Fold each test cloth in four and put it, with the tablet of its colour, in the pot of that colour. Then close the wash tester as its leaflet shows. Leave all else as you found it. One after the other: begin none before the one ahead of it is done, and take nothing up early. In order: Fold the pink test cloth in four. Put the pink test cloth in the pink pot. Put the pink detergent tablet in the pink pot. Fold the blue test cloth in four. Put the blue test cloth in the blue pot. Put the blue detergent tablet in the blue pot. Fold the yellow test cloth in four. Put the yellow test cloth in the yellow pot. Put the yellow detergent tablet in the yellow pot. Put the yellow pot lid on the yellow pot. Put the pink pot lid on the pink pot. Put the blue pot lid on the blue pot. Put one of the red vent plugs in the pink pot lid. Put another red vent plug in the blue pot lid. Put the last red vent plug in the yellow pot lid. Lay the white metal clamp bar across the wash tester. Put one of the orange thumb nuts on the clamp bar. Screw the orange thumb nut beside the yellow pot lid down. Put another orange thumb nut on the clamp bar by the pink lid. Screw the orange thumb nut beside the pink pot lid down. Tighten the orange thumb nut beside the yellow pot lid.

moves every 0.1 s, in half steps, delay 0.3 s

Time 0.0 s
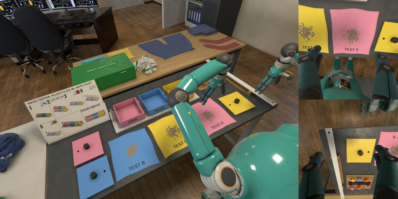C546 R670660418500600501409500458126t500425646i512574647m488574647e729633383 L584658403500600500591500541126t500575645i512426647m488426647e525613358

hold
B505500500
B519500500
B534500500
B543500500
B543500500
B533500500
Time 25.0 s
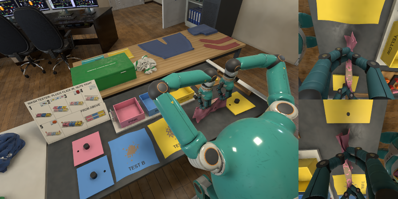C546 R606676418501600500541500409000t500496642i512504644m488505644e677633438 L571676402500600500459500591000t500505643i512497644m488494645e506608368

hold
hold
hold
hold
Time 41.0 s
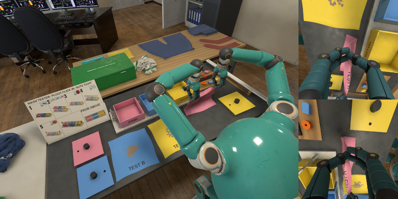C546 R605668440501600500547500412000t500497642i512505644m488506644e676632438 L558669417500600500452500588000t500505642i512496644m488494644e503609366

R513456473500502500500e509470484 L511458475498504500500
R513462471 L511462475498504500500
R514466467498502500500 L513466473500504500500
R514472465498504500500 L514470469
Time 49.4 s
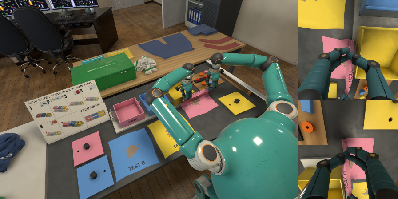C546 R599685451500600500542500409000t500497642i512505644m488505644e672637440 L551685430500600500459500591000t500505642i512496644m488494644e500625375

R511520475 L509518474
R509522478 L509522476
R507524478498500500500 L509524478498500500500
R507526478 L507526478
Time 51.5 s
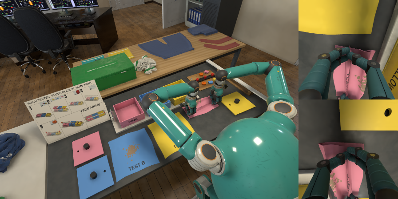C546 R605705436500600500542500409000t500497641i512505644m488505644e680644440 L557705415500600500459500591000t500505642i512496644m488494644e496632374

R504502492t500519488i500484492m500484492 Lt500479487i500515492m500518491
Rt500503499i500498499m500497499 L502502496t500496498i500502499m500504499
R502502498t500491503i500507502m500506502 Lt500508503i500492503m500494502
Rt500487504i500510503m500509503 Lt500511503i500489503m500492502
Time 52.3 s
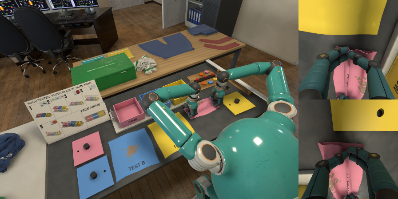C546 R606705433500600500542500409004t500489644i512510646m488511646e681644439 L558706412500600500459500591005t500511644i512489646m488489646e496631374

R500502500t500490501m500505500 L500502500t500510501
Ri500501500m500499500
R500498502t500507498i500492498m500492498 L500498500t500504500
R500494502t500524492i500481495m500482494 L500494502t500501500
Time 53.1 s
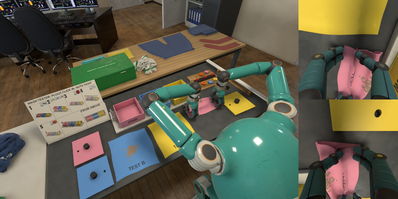C546 R606704432500600500542500409005t500490641i512512644m488511643e681643439 L558705412500600500459500591028t500526646i512481647m488481646e496630374

Rt500475510i500518507m500519507
R500498500t500490503i500507502m500507502 L500498500
R500492500t500500499i500501500m500500499 L500494500
R500482500t500503499i500498499 L500484500
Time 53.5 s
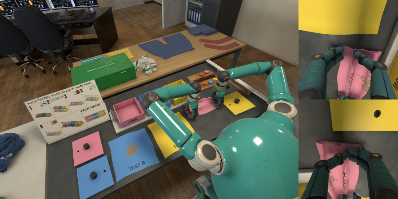C546 R606704432500600500542500409017t500483645i512517646m488517647e681643439 L558705411500600500459500591023t500521646i512481647m488481646e496630374

R502472502 L502474502
R504464502 L504466504
R508460506 L506462504
R510460508 L506462506
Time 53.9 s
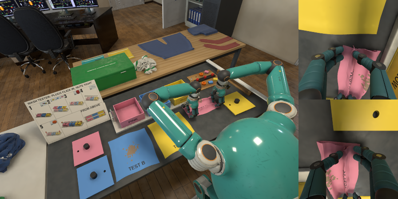C546 R606702432500600500542500409023t500479646i512520647m488519646e681642439 L558702411500600500459500591022t500520646i512481647m488481646e496629373

R511462513 L508464506
R511470513 L508470506
R510480508 L506480506
R506488504e504486494 L502490504
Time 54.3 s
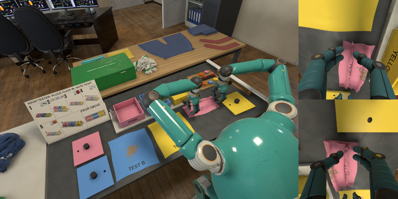C546 R608693434500600500542500409022t500480646i512519647m488519646e683639437 L560694412500600500459500591022t500520646i512481647m488481646e497625373

Re502490496
hold
hold
hold
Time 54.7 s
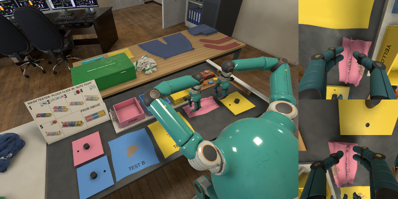C546 R610689435500600500542500409022t500480646i512519647m488519646e685636436 L561690413500600500459500591022t500520646i512481647m488481646e498624373

R502500502 L502500502500504500500
L504500504500508500500
R504498502 L508500506500514500500
R506498502 L510500508500522500500
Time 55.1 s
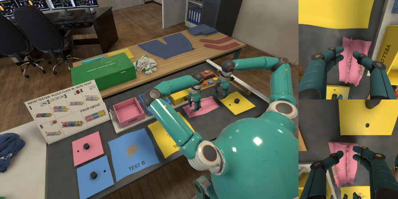C546 R610689435500600500542500409022t500480646i512519647m488519646e685637436 L561690414500600500460500592022t500520646i512481647m488481646e499624373

R508496504 L514502511500528500500
R508496504 L516502511500532500500e512502511
R508496504 L514502511502534500500e514500511
R510496504 L513502513502532500500
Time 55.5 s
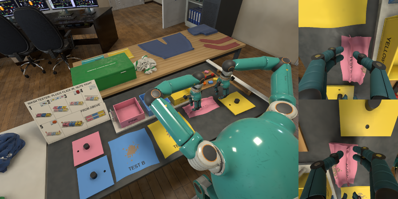C546 R611688436500600500542500409022t500480646i512519647m488519646e686637435 L563690415500600500474500597022t500520646i512481647m488481646e500626375

R510496504 L515504513500532500500
R508496504 L515504513500534500500
R508494504 L514502511500534500500
R508494504 L514504511500532500500
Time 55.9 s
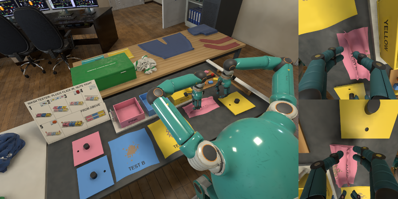C546 R613687437500600500542500409022t500480646i512519647m488519646e688636434 L566691418500600500499500600022t500520646i512481647m488481646e503626378

R508496504 L513504513500532500500
R510496504 L513504513500532500500
R510496504 L513504513500532500500
R508496504 L514506511500534500500
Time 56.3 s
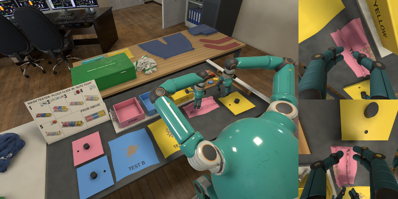C546 R615686438500600500542500409022t500480646i512519647m488519646e689636433 L569692421500600500524500597022t500520646i512481647m488481646e506629381

R508496504 L514506511502534498500
R508496504 L513508513502532498500
R508496504 L513508513500532500500
R510496504 L513506513500534500500
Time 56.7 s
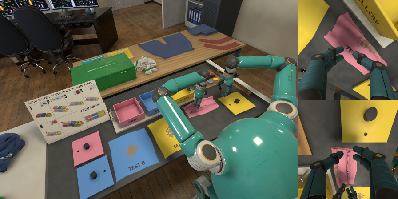C546 R617685439500600500542500409022t500480646i512519647m488519646e691636432 L572693423500600500548500588022t500520646i512481647m488481646e509631383

R510496504 L514508511500534500500
R508496504 L512510511500532500500
R508496504 L512514511500532500500
R508496504 L513518513502532500500
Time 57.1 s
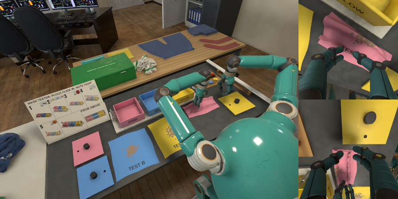C546 R619685440500600500542500409022t500480646i512519647m488519646e693635431 L575694426500600500569500573022t500520646i512481647m488481646e512634386

R510496504 L513520513502532500500e516506509
R510494504 L512522511500532500500e514510509
R508494504 L510520510500530500500
R504496504 L508518508500526500500
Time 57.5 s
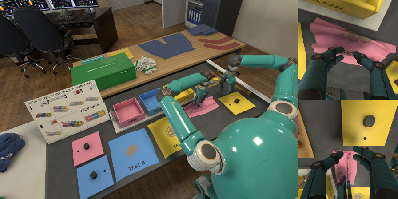C546 R621684441500600500542500409022t500480646i512519647m488519646e694635431 L578698428500600500584500554022t500520646i512481647m488481646e515636388

R504498502 L508512506500518500500
L504506504500510500500
R502500500 L502502502
hold
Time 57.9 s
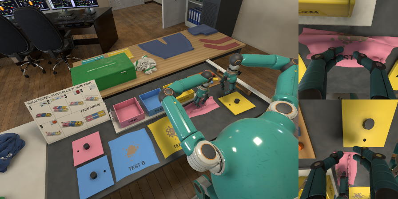C546 R622683441500600500542500409022t500480646i512519647m488519646e695635430 L580702430500600500593500537022t500520646i512481647m488481646e517639390

hold
L500504500t500501500i500499500m500499500
L500506502t500504500i500496500m500496500
L498512502i500496500m500496500
L498514502
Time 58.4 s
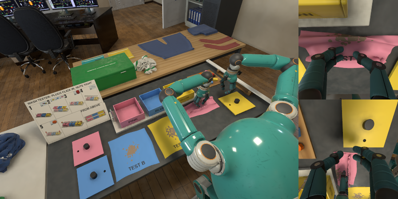C546 R622683441500600500542500409022t500480646i512519647m488519646e695635430 L580702431500600500594500535022t500520646i512481647m488481646e518640390

L500510498t500503500i500497500m500497500
L502506492
L505504484m500498500
L507502480
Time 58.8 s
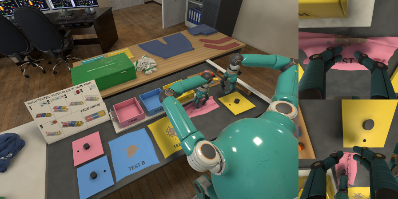C546 R622683441500600500542500409022t500480646i512519647m488519646e695635430 L580705431500600500594500535030t500524646i512477647m488477646e518641390

L509500480
L509500480
L509500478
L509498478
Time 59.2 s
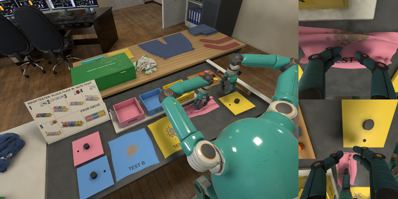C546 R622683441500600500542500409022t500480646i512519647m488519646e695635430 L581705427500600500594500535033t500526646i512475647m488475647e517641390

L507498480
L507500482t500499500m500501500
L507498486
L504494492i500501500
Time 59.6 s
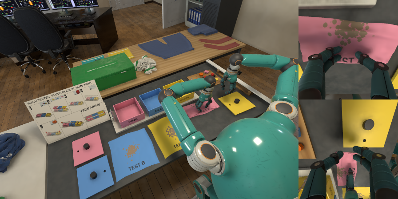C546 R622683441500600500542500409022t500480646i512519647m488519646e695635430 L583705422500600500594500535033t500526646i512475647m488475647e516640389

L502488494t500493498i500505499m500504499
L500482496t500487496i500510497m500509498
L500480502t500481493i500515495m500514496
L498484510t500503501i500499501m500500501
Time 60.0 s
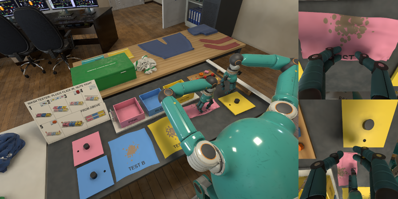C546 R622683441500600500542500409022t500480646i512519647m488519646e695635430 L584704420500600500594500535030t500524645i512477647m488476646e516639389

L495488514500502500500
L493490518t500510504i500494503m500495502
L491494520m500498501
L491498518
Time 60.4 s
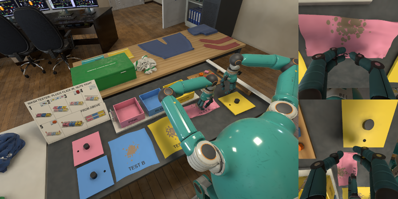C546 R622683441500600500542500409022t500480646i512519647m488519646e695635430 L583700422500600500594500535018t500518644i512482646m488482646e517638389

L493502518t500499500
L493504516t500499500
L495508514m500501500
L495508514i500501500
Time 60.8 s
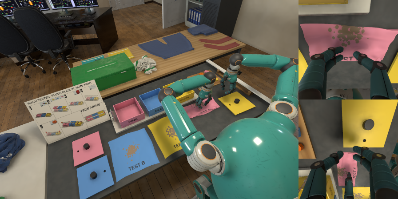C546 R622683441500600500542500409022t500480646i512519647m488519646e695635430 L582699426500600500594500535024t500521645i512480647m488480647e517638389

L496506510
L498504506
hold
hold
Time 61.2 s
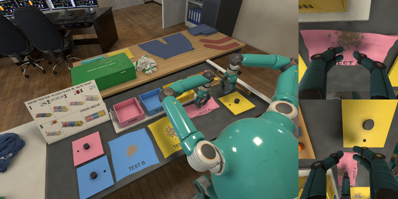C546 R622683441500600500542500409022t500480646i512519647m488519646e695635430 L581701429500600500594500535022t500520645i512481647m488481647e517639390

hold
L500506498
L500510496
L502512496
L502512496
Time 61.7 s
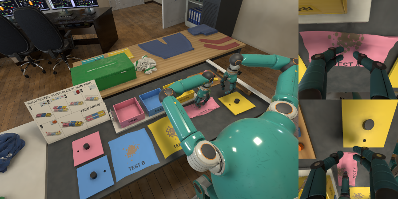C546 R622683441500600500542500409022t500480646i512519647m488519646e695635430 L581702429500600500594500535022t500520645i512481647m488481647e517640390

L502514496
L502512496
L502512496
L502512496
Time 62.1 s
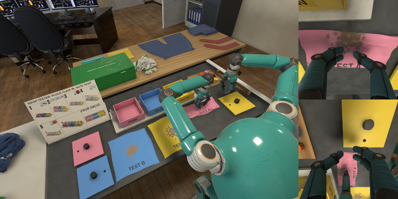C546 R622683441500600500542500409022t500480646i512519647m488519646e695635430 L581704428500600500594500535022t500520645i512481647m488481647e517641390

hold
hold
L500506500
Li500499500
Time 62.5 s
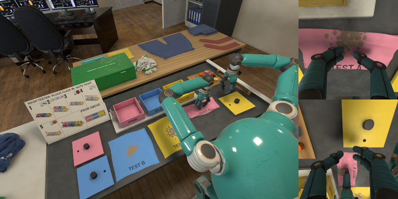C546 R622683441500600500542500409022t500480646i512519647m488519646e695635430 L581706427500600500594500535022t500520645i512481646m488481646e517642390

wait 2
Lt500497499i500502499m500503499
Lt500489496i500508497m500509497
Lt500482492i500514495m500514495
Lt500482492i500515495m500514495
Lt500490497i500509498m500508498
Lt500497500i500503500m500503500
Lt500500501i500500501m500501501
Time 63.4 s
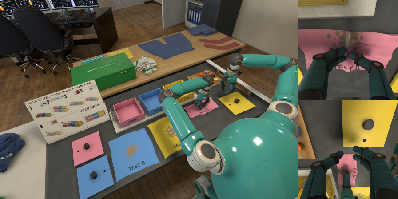C546 R622683441500600500542500409022t500480646i512519647m488519646e695635430 L581706427500600500594500535000t500507640i512492643m488491643e517642390

Lt500501501i500500501
Lt500502502i500499501m500499501
Lt500507503i500495502m500496502
Lt500508504i500495503m500495503
Lt500506503
Lt500496499i500503499m500503499
Lt500487494i500510496m500510496
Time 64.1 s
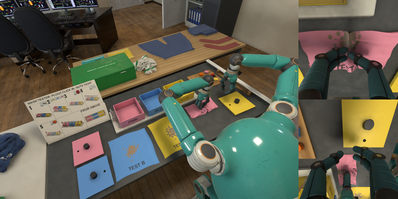C546 R622683441500600500542500409022t500480646i512519647m488519646e695635430 L581706427500600500594500535003t500510643i512490645m488490645e517642390

Lt500484493i500512495m500512495
Lt500490496i500508497m500508497
Lt500486494i500511496m500511496
Lt500486493
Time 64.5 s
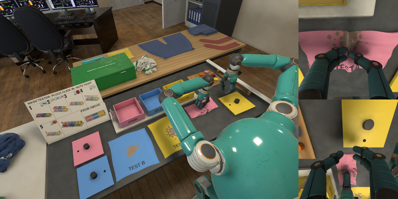C546 R622683441500600500542500409022t500480646i512519647m488519646e695635430 L581706427500600500594500535000t500508643i512491645m488492645e517642390

Lt500479488i500517492m500518492
hold
Lt500472481i500523487m500523487
Lt500470479i500524486m500524486
Li500524486m500525486
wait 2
L500500500
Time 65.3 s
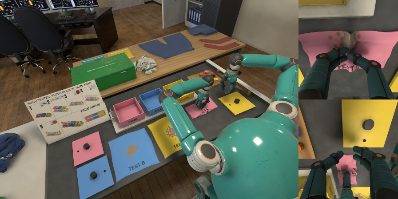C546 R622683441500600500542500409022t500480646i512519647m488519646e695635430 L581706427500600500594500535000t500507643i512492645m488492645e517642390

L500496500
L500488500
L500478500t500473481
L500472500e502478496
L498470500
L498468502
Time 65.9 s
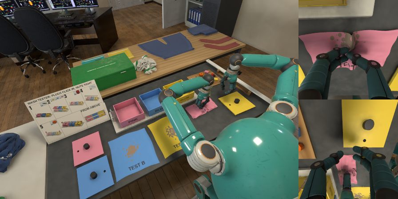C546 R622683441500600500542500409022t500480646i512519647m488519646e695635430 L581704427500600500594500535000t500505642i512493644m488494644e517641390

L500468500
L500472500
L500476500
L500482500
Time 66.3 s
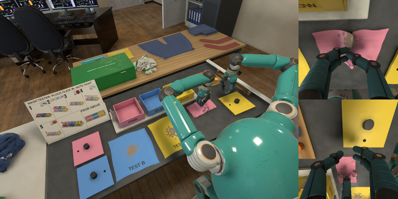C546 R622683441500600500542500409022t500480646i512519647m488519646e695635430 L581697427500600500594500535000t500505642i512493644m488494644e517636389

L500490500
L500496500
hold
hold
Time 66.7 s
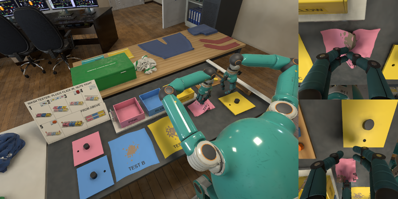C546 R622683441500600500542500409022t500480646i512519647m488519646e695635430 L581693427500600500594500535000t500505642i512493644m488494644e517634388

L500496500
L500490500
L500480500
L500470500
L500464500
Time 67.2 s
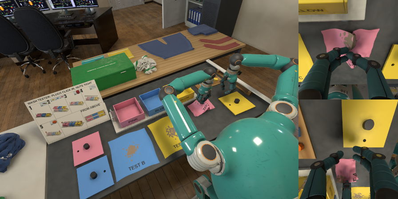C546 R622683441500600500542500409022t500480646i512519647m488519646e695635430 L581692427500600500594500535000t500505642i512493644m488494644e517634388

L500460500
L500458502
L500458500
L500460500
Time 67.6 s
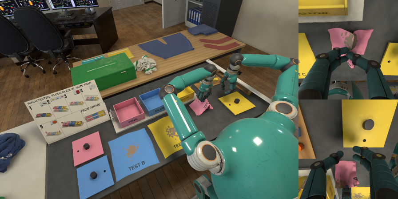C546 R622683441500600500542500409022t500480646i512519647m488519646e695635430 L581685427500600500594500535000t500505642i512493644m488494644e518630387

L498458500
L496458498
L492460496
L490464496
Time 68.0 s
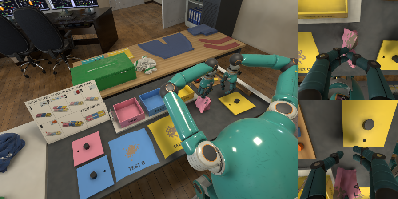C546 R622683441500600500542500409022t500480646i512519647m488519646e695635430 L581676427500600500594500535000t500505642i512493644m488494644e519626386

L490468498
L492478498
L496488498
L498494498
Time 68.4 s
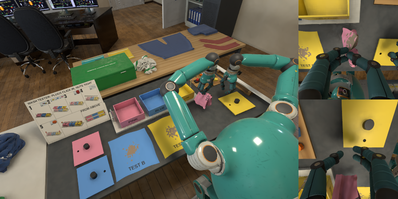C546 R622683441500600500542500409022t500480646i512519647m488519646e695635430 L579668426500600500594500534000t500505642i512493644m488494644e519623385

L498498500
hold
hold
hold
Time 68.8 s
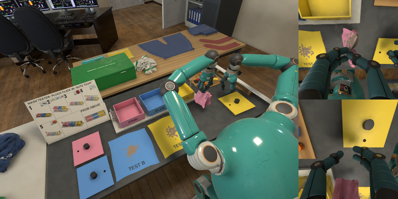C546 R622683441500600500542500409022t500480646i512519647m488519646e695635430 L579665426500600500594500535000t500505642i512493644m488494644e519622384

hold
L494500498500496500500
L486498493500492500500
L473498487500488500500
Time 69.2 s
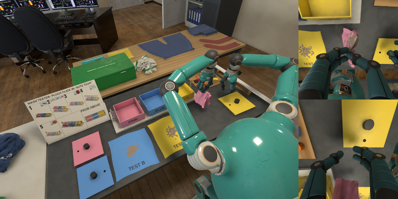C546 R622683441500600500542500409022t500480646i512519647m488519646e695635430 L578665426500600500594500535000t500505642i512493644m488494644e518622384

L461496482500484500500e461490476
L451496480500478500500
L445494477500476500500
L443496475498474500500
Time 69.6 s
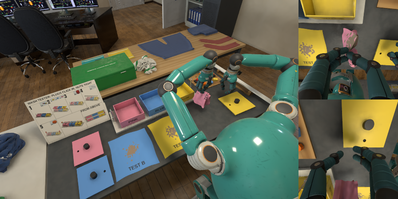C546 R622683441500600500542500409022t500480646i512519647m488519646e695635430 L574665424500600500591500541000t500505642i512493644m488494644e513621381

L443496475500474500500
L441496475500474500500
L441496475498474500500
L441498477498474500500
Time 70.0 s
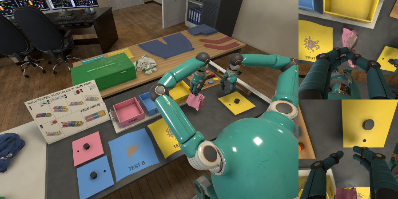C546 R622683441500600500542500409022t500480646i512519647m488519646e695635430 L562664419500600500582500557000t500505642i512493644m488494644e502620374

L441498477500474502500
L441498477500476502500e464496456
L441498477500476500500e464498454
L443498477500474500500e466500454
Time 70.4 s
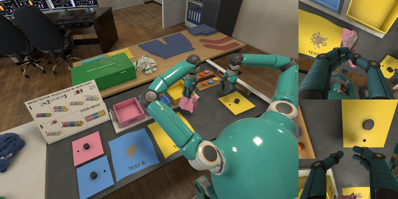C546 R622683441500600500542500409022t500480646i512519647m488519646e695635430 L549663414500600500569500572000t500505642i512493644m488494644e492621365

L441498477498474500500
L441498477498474500500
L441500477500474500500
L441500479502474502500
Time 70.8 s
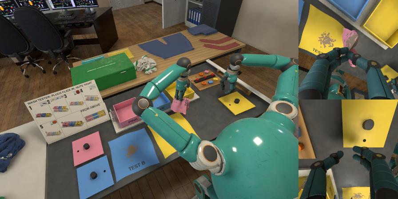C546 R622683441500600500542500409022t500480646i512519647m488519646e695635430 L536663409500600501554499584000t500505642i512493644m488495644e485621355

L439500479502476502500
L439500479502476500500
L441500479502474500500
L441500479502474500500
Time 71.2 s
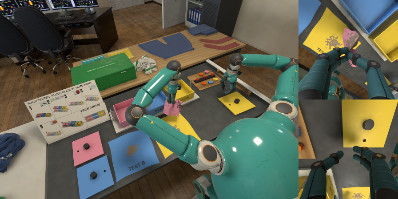C546 R622683441500600500542500409022t500480646i512519647m488519646e695635430 L523663404500600501536499593000t500505642i512493644m488495644e478622345

L439502481502476500500e484504451
L439502483502476500500
L439500483502476502500
L439502481502476502500
